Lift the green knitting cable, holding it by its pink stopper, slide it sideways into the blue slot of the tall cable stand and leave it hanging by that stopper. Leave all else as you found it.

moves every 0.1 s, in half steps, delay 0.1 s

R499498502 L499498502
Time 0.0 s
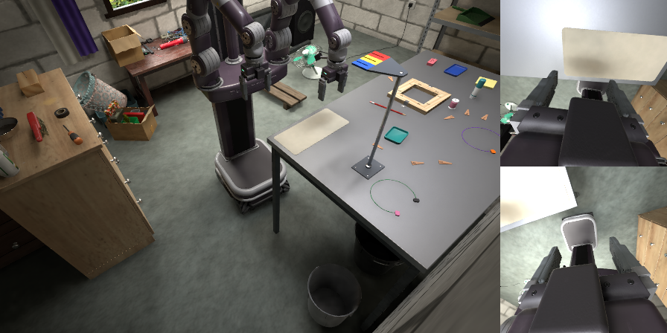C547 R492661490499600501413500450094e447570530 L571678505499600501413500450094e540580552

B501497499
B503490498
B505480496
B508469493
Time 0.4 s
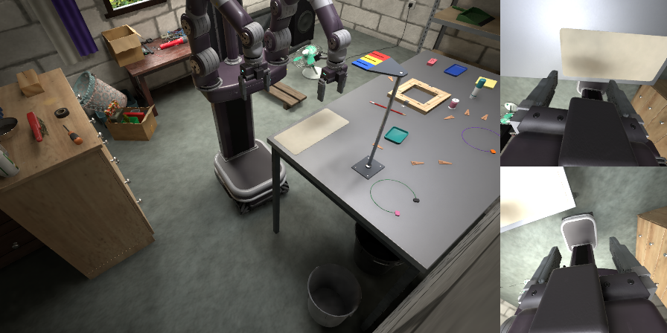C547 R490661488499600500413499451094e446570528 L569678503499600500413499451094e539580550

B511460491
B513452490
B514446488
B515440487
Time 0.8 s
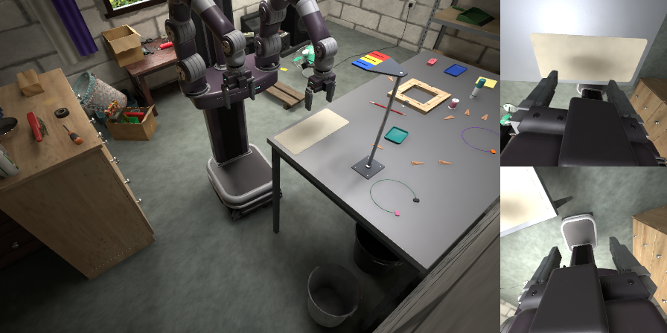C547 R474661474499600501412500453094e432570517 L553678487499600501412499453094e526580537

B516437486
B517435486
B517435485
B516436486
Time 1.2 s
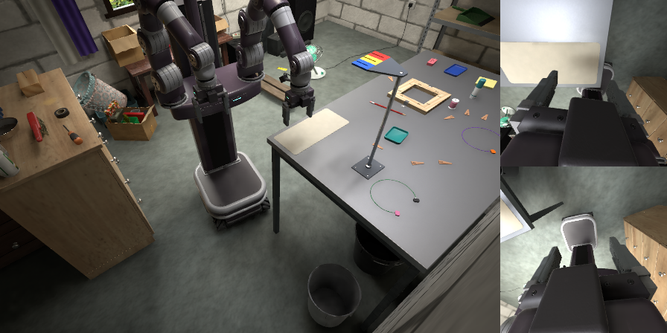C547 R449661454499600501410500457094e410570500 L528678464499600501410500457094e505580516

B515439487
B514444488
B513450489
B511458490
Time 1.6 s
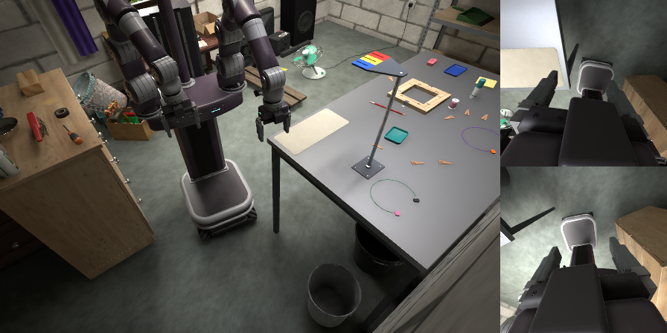C547 R424661437500600501408500461094e387570484 L504678444499600501408500460094e482580496

B509467492
B506477495
B504487498
B503496499
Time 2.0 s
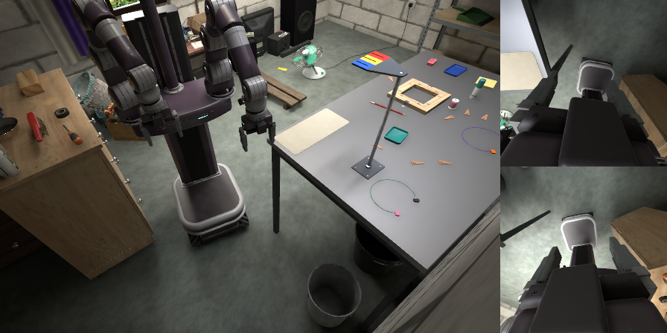C547 R412661429500600501407500462094e374570475 L492678434500600501407500462094e469580485

B507500499
B515501498
B524500498
B532500497
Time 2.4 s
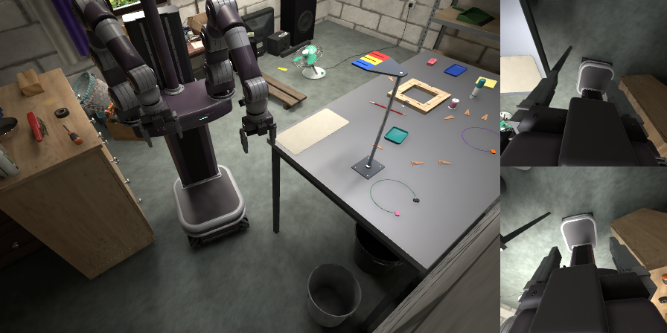C547 R414661426500600500407500463094e374570471 L494678430499600500407499463094e470580481

B540500496
B547500494
B554500494
B559500494
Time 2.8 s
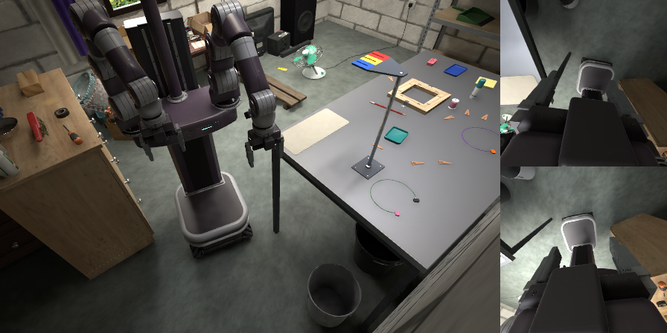C547 R419661408499600500407500464094e380570456 L499678411499600501407500464094e475580464

B563500493
B566500492
B569500493
B570499493
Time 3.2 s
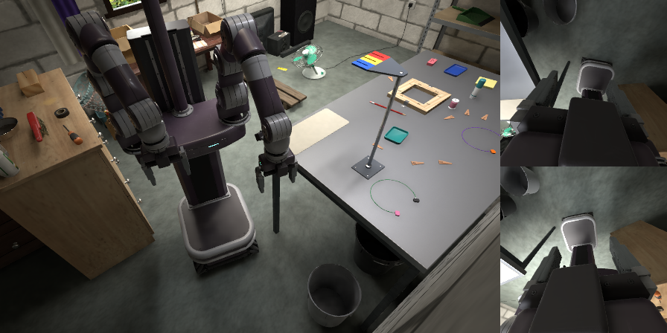C547 R427661382499600501406500466094e388570432 L507678383499600501406500466094e484580438

B570499492
B569500492
B567500493
B564500493
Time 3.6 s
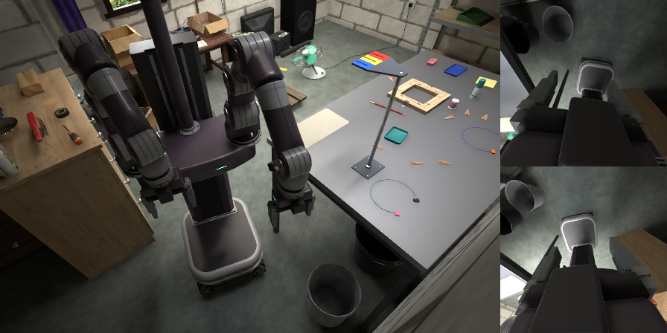C547 R435661353499600501405500468094e397570404 L515678352499600501405500468094e493580408

B560500493
B555500494
B549500495
B541500496
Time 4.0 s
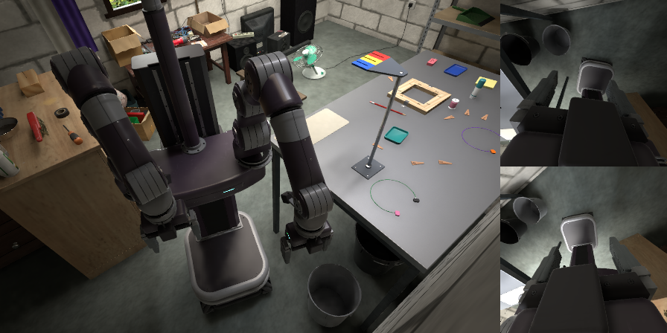C547 R441661328499600501405500470094e405570380 L521678327499600501405500470094e501579382

B534500496
B526500497
B518500498
B509500499
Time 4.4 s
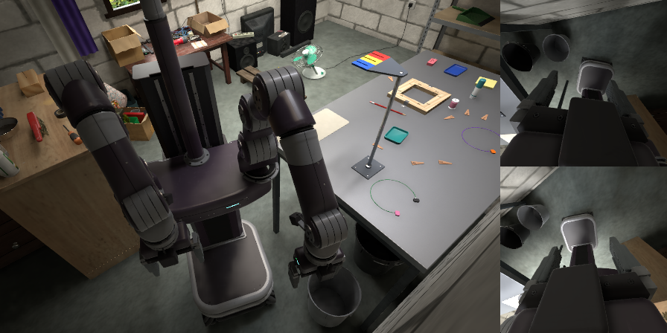C547 R444661315499600501404500471094e409570366 L524678313499600501404500471094e505579367

hold
hold
hold
hold
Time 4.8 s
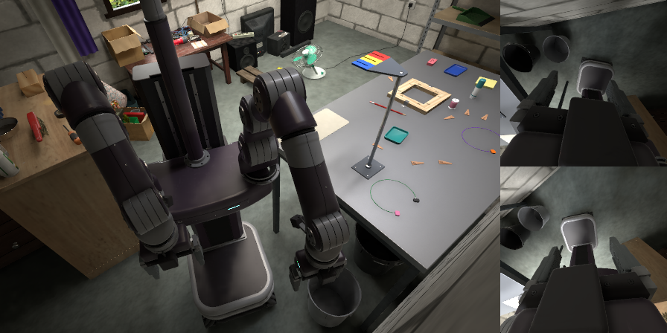C547 R444661315500600501404500471094e409570364 L524678312499600501404500471094e505579364

L503500502500500500488
L518500517500494500500
L538498533500488500487
L561498550500482500500
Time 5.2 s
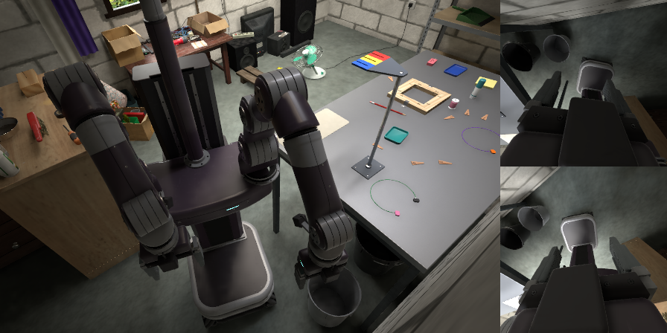C547 R444661314500600501404500471094e410570363 L527678314499600501405499468070e506579365

L577500561500478500488
L587502568501476498500
L591502573501474498487
L594502575501474498500
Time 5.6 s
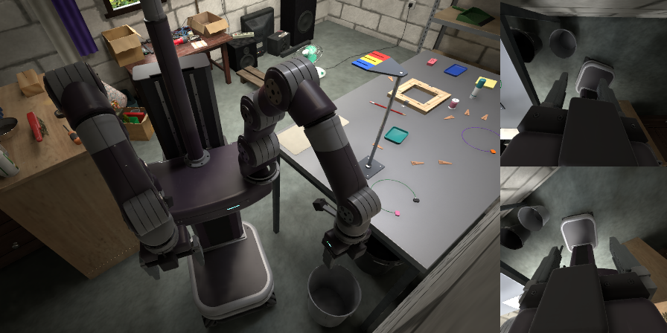C547 R444661314500600501404500471094e409570363 L544678327499600500412499453045e512578371

L594502575501474498500
L593504574502472497500
L593504574502472497500
L594504575501472498500
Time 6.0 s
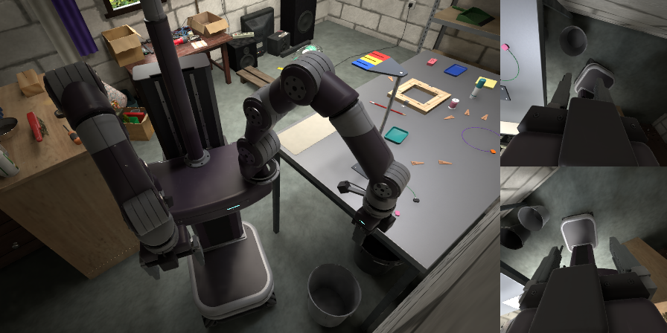C547 R444661314500600501404500471094e409570363 L564680343498600500423499436044e520579376

L594506575499470497500
L594510575502470497500
L593510574502468497500
L593514574502466497500
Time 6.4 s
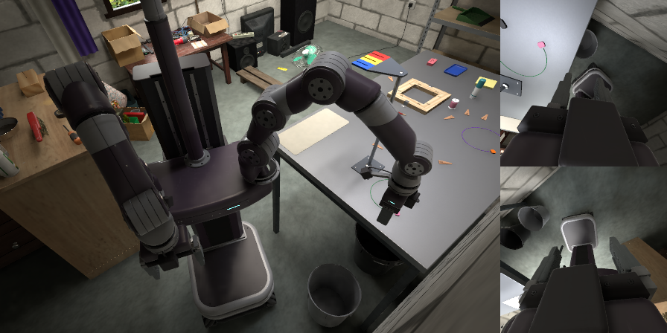C547 R444661315500600501404500471094e409570363 L584682359498600500439499421044e532583381

L591518573502464497500
L584522565502462497500
L572526558499462497500
L555526544499468497500
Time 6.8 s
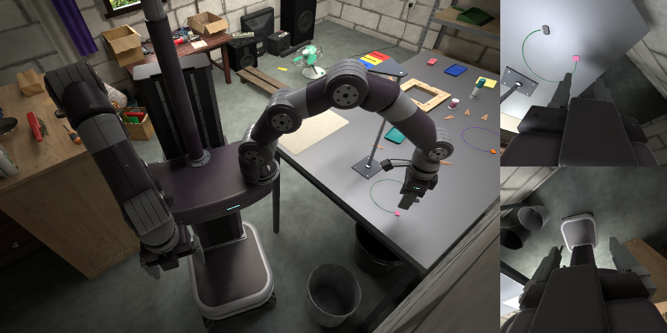C547 R445661315500600501404500471094e409570363 L602686374499600500462499407044e544590386

L537522532502478497500
L518512517502488497500
hold
hold
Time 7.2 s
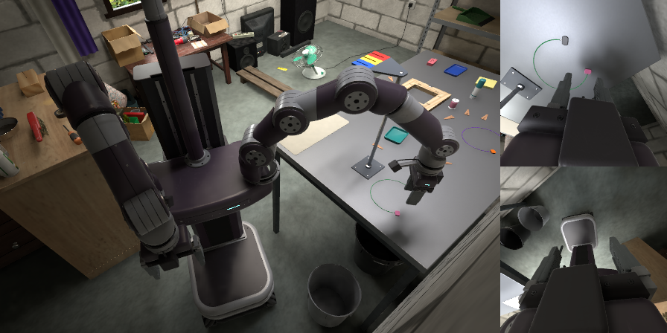C547 R444661315499600501404500471094e409570363 L609690379500600500476500403044e551596389

hold
L499498502500500500500
hold
L497504498
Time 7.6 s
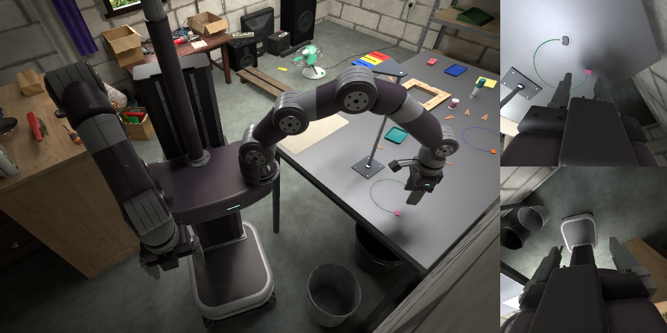C547 R444661315499600501404500471094e409570363 L609690380500600500476500403044e551596389

L490512493
L485522490
L486532488
L488540489
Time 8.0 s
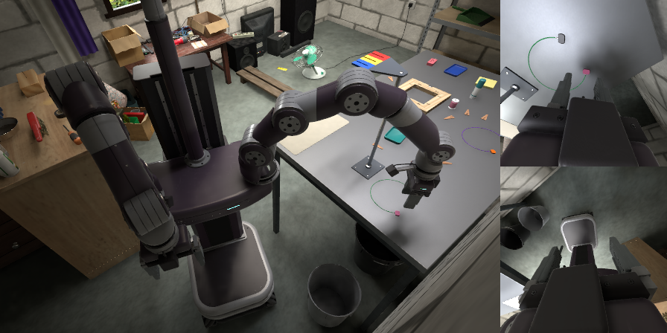C547 R444661315499600501404500471094e409570363 L608694378500600500476500403044e551597388

L490548493
L492550497
L496544499
L497536501
